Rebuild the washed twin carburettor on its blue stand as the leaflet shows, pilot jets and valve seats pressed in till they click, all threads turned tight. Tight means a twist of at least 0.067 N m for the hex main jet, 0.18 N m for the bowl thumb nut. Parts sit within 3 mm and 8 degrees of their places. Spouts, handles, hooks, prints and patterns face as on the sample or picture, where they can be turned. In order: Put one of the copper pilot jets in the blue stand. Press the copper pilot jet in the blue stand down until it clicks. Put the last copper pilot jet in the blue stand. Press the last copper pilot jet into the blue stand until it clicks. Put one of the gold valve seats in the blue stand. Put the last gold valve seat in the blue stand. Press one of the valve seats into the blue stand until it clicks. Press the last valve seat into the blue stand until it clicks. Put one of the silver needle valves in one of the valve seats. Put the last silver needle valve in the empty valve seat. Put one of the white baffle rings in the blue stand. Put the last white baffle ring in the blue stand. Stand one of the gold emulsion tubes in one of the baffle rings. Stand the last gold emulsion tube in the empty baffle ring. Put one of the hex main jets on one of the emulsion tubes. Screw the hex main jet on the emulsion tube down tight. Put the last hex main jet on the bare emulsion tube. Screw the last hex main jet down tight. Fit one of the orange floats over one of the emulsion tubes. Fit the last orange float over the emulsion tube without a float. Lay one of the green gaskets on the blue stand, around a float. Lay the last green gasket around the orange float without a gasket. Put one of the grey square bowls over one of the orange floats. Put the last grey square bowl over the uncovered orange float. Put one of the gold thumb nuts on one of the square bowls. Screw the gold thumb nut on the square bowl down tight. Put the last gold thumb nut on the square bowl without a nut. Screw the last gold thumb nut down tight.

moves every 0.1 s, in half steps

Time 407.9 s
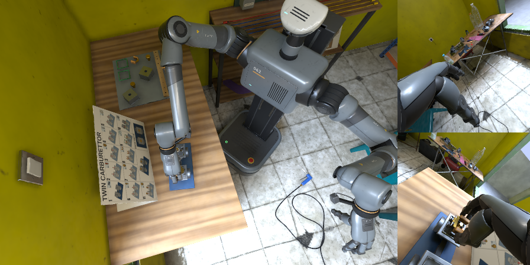C567 R470735303500600502514502401043t517516623i526575625m506576624r487542556e472641404 L614706245500600500483500598096t517513622i529394623m506393625r482393621e674703318

hold
R499502499
R499506499500502500500
R499510499
R500510500
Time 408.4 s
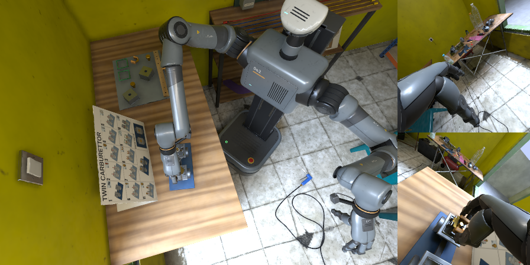C567 R470736303500600502513502401043t517516623i526575625m506576624r487542556e472641403 L614706245500600500483500598096t517513622i529394623m506393625r482393621e674703318

R500510500497500500500
R500510500
R499510501500500500500
R500508500
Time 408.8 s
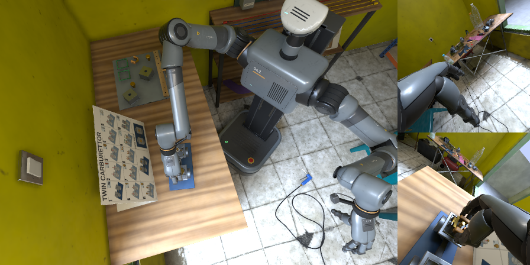C567 R470738303500600501513501401043t517516623i526575625m506576624r487542556e472642402 L614706245500600500483500598096t517513622i529394623m506393625r482393621e674703318

R500506500
R500506500
hold
hold
